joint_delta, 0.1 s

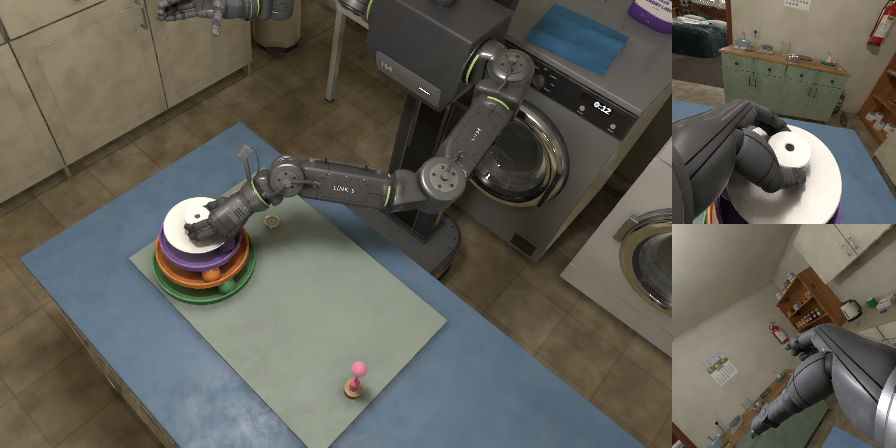R joints 125 52 -104 123 18 -81 171, 580 -190 470, 92 40 0, 39 -90 21, 81, tips 13 -10 103, 18 89 104, 3 90 105, -11 90 102, -24 88 86. L joints 76 14 -72 67 39 -44 101, 725 -43 164, 29 -72 -63, -93 -36 -2, 42, tips 12 -12 104, 20 -66 105, 6 -67 105, -8 -36 47, -18 -35 43. Torso joints 666. Base. Camera 1065 539 1076, -47 -34 -81, -68 73 8

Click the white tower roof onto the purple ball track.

R500501500502499499501500 L501504501507500497501485t507456482i497525493m499523492r500500500l501501501 B500500500
